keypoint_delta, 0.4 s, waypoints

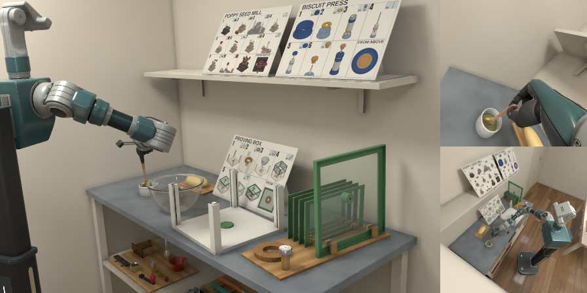R -386 519 2020, -8 90 42, -16 -43 89, 0, tips 16 39 124, 17 54 125, 7 45 63, -10 43 56, -22 41 51. Base. Camera 710, -1 23 97, 100 5 0

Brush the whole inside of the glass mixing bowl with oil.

R500475500500503496499499504t502511496i502489496m500500500r500499500l501499501 B500500500
